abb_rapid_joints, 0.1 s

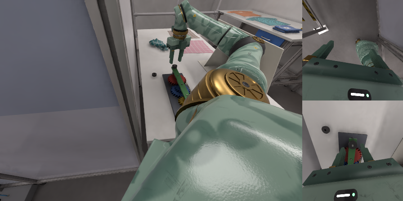R joints 116 107 -90 92 -142 131 155, 296 -651 967, -1 -1 -100, -61 -80 1, 46. L joints 2 132 0 119 145 -73 44, 409 389 998, 1 0 -100, 0 -100 0, 110. Torso joints 246. Base. Head -62 48. Camera 143 -70 1278, 31 -59 -74, -88 -47 0
T_ROB_R: MoveAbsJ [116.1,106.8,-90.0,92.5,-141.8,130.9,154.8], vmax, fine, tool0;
T_ROB_R: g_MoveTo 45.7;
T_ROB_L: MoveAbsJ [2.2,131.8,0.3,118.6,144.6,-73.4,44.4], vmax, fine, tool0;
T_ROB_L: g_MoveTo 110.0;
Set_torso [246.2];
Set_base [0.0,0.0,0.0];
Set_head [-62.0,48.0];

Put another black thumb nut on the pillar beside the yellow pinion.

T_ROB_R: MoveAbsJ [115.7,105.9,-90.3,92.2,-140.9,129.8,152.6], vmax, fine, tool0;
T_ROB_L: MoveAbsJ [2.1,131.8,0.3,118.5,144.6,-73.4,44.4], vmax, fine, tool0;
